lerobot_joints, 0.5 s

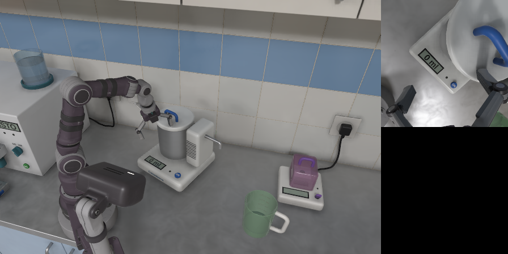R joints 3 11 17 106 0 51 106, 272 69 189, 21 11 -97, 98 -5 21, 92. Camera 0 -638 779, 39 69 -61, 87 -49 0
{"j1.pos": 3.2, "j2.pos": 10.7, "j3.pos": 16.9, "j4.pos": 105.8, "j5.pos": -0.3, "j6.pos": 50.6, "j7.pos": 105.7, "grip.pos": 100}

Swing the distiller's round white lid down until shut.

{"j1.pos": 8.1, "j2.pos": 1.2, "j3.pos": 16.5, "j4.pos": 96.5, "j5.pos": -11.9, "j6.pos": 69.3, "j7.pos": 112.3, "grip.pos": 100}
